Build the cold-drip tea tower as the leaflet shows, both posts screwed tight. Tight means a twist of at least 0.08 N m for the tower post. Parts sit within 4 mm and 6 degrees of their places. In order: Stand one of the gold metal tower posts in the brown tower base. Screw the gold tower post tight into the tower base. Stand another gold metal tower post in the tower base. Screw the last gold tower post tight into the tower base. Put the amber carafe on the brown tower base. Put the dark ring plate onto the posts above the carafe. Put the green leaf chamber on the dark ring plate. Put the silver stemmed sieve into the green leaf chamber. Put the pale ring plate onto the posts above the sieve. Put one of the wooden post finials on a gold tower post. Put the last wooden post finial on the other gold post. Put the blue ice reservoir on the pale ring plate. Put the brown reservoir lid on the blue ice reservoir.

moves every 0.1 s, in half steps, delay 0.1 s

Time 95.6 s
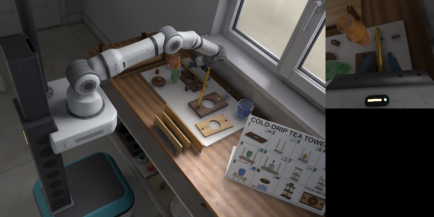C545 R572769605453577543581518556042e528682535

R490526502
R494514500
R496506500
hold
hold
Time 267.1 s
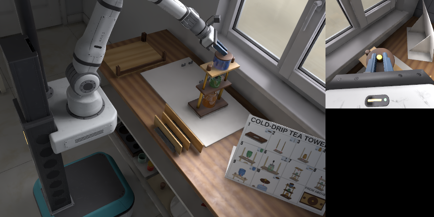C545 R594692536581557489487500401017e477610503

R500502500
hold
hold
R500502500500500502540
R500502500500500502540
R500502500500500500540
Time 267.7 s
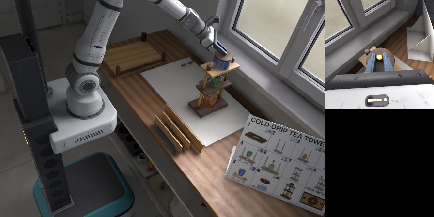C545 R593692536581558489487500401023e477610503

R500500500500500500540
R500500500500500500534
R500498500
hold
hold
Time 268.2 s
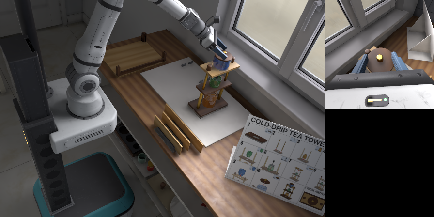C545 R594692536581558489487500401068e477610503

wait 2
R498496500
R494490500
R486478502
R474462503
R458446505
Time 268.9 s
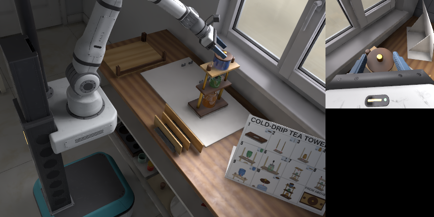C545 R592690536581558489487500401070e476609502

R444436508
R428434512
R416440512
R410446512
R408452513
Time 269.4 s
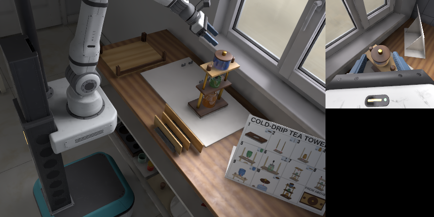C545 R577676538581558489487500401070e460604495

R422462510
R442472508
R468484503
R486494502
hold
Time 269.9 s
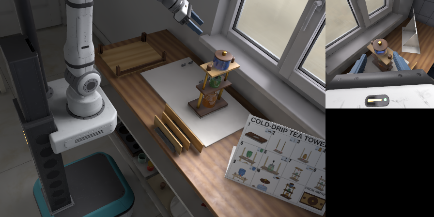C545 R560667540581558489487500401070e448602488

hold
hold
hold
hold
hold
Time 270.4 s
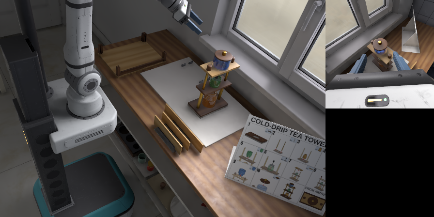C545 R560667540581558489487500401070e448602487

hold
hold
hold
hold
hold
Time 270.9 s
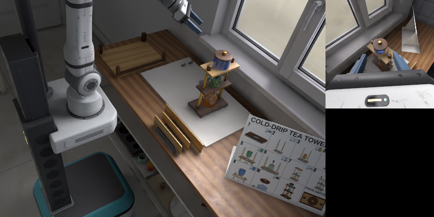C545 R560667540581558489487500401070e448602487

done
